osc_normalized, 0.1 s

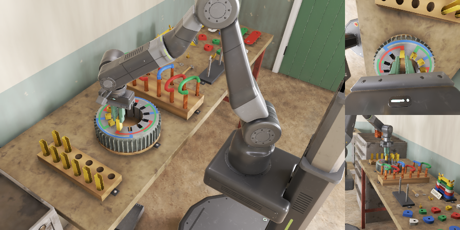R 498 184 135, 0 0 -100, 96 27 0, 13. Base. Camera -65 776 891, 37 -64 -67, -84 -54 5

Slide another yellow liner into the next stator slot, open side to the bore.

[0.000, 0.000, -0.062, 0.000, 0.000, 0.000, 0.82, 0.000, 0.000, 0.000]
